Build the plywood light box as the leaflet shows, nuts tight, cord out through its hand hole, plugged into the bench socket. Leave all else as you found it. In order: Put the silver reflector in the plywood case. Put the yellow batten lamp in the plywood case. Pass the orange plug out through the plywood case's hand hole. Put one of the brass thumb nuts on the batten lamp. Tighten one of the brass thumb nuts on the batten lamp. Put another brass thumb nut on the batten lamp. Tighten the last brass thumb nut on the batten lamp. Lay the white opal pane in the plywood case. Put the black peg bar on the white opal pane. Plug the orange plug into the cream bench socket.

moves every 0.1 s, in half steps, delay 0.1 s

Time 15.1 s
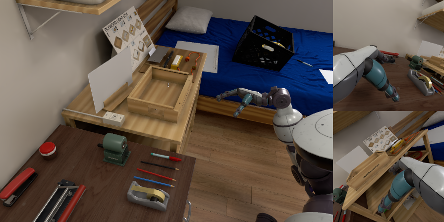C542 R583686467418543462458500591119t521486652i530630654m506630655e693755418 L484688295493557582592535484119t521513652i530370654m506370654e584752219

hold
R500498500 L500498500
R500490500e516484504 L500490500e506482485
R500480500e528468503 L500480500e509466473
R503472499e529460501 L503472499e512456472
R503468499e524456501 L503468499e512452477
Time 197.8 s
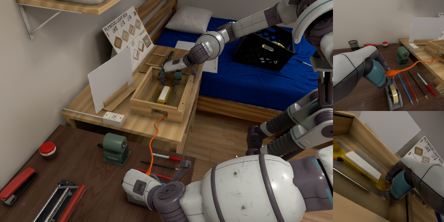C542 R510683513492598520403488521035t524531653i533586655m509587654e601642595 L488671348509584553596506474010t522465653i524425655m509444578e602568306

R478504491e486500488
R487502469e479506476
R488500458t503502500e474508467
R485496459t508505501
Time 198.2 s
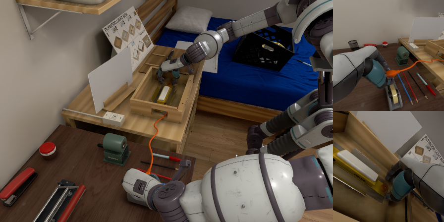C542 R506684511493598520403488521040t512526652i533586655m509587654e597643591 L488671348509584553596506474010t522465653i524425655m509444578e602568306

R505494469t513507501
R527494491t509511500
R530496524t505508499
R517500549t499501500e529488540
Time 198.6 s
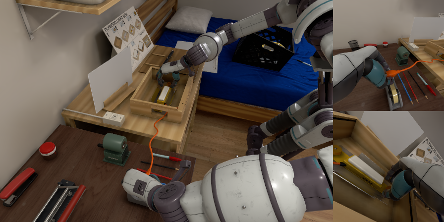C542 R509683506492598520403488521035t524531653i533586655m509587654e598644591 L488671348509584553597505474010t522465653i524425655m509444578e603568306

R494504546t497498500e516484531
R476506521
R478504491t498498500
R487500469
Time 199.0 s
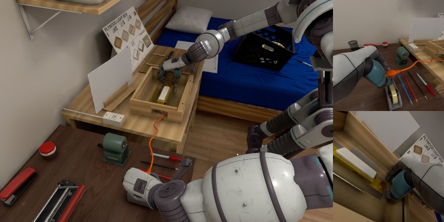C542 R507684514492598520403488521037t521529653i533586655m509587654e600642594 L488671348509584553597506474010t522465653i524425655m509444578e603568306

R488498458
R485498459t507505500
R505496469t513506500e487504482
R527494491t510511499e506500505
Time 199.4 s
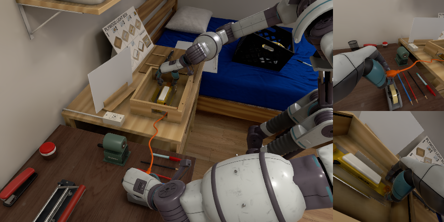C542 R505684507493598520403488521043t518523654i533586655m509587654e596644589 L488671348509584553596506474010t522465653i524425655m509444578e603568306

R530496524t505508499e524496528
R519500550t499501500e531492541
R494504546t497498500e518490530
R476504521e501492507
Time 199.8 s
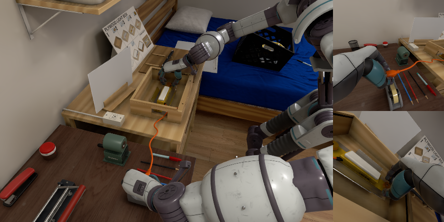C542 R510683513492598520403488521034t524532653i533586655m509587654e601642595 L488671348509584553597506474010t522465653i524425655m509444578e602568306

R476502490
R487502469
R490502459
R486498461t506504500
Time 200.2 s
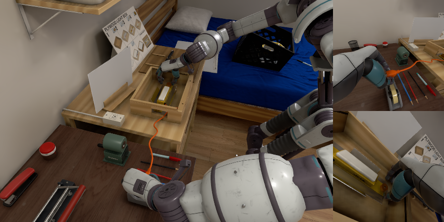C542 R506684511493598520403488521041t515525653i533586655m509587654e598643591 L488671348509584553596506474010t522465653i524425655m509444578e602568306

R505498478t509508500
R526496498t507511500e509500509
R524498506t504509499
Rt500502500
